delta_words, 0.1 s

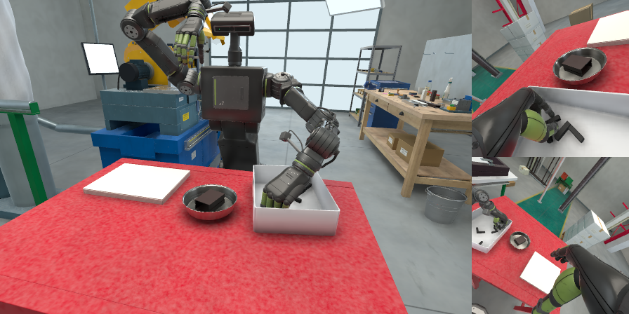R -135 9 912, 0 100 0, -22 0 -97, 96, tips 15 -12 123, 21 106 124, 4 106 125, -13 107 122, -28 104 102. L 98 379 573, -13 98 16, 79 1 61, 3, tips 15 -34 124, 16 -59 125, 6 -45 63, -10 -43 56, -22 -42 51. Camera 399, 1 36 93, 100 -1 0

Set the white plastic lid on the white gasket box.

R right 0 tipaway 0 L right 0 tipaway 0 open 10t500507500i499492500m500502503r500502503l501503504
